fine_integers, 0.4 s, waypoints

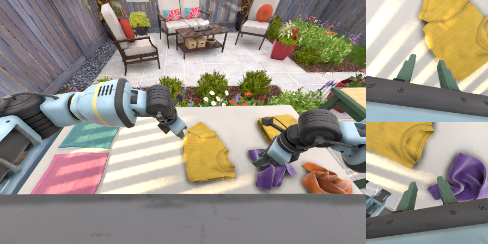R 340 -285 915, 2 18 -98, 69 -72 -12, 42. L 455 24 927, 17 -20 -96, -71 -70 2, 45. Base. Head 0 52. Camera 161 0 1362, 62 0 -78, 0 -100 0
34017,-28536,91463,-27636,-11011,-1325,4214,45482,2419,92696,27708,-11518,3623,4457,0,0,0,-13,8989

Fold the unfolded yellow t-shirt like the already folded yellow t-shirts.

34201,-25715,87103,-30190,-4803,-485,4214,53641,-6717,88589,30022,-5194,5510,4457,2,-14,-1,13,8983
